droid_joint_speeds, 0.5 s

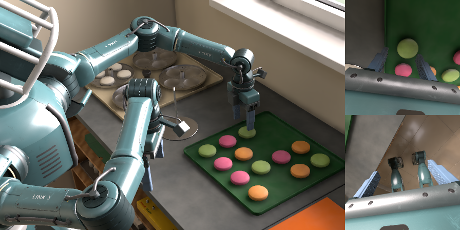R joints 100 16 -78 107 -77 101 -87, 353 -1 994, 0 0 -100, 0 -100 0, 110. L joints 98 59 -116 68 -78 74 45, 516 469 813, 0 -1 -100, 62 -78 1, 64. Torso joints 309. Base. Camera 668 -983 1824, -21 81 -55, 98 19 -9

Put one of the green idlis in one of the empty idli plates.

[0.00, 0.00, 0.00, 0.00, 0.00, 0.00, 0.00, 0.00, -0.05, -0.08, 0.03, -0.10, 0.03, -0.02, -0.11, 0.42, 0.000, 0.000, 0.000, 0.000]
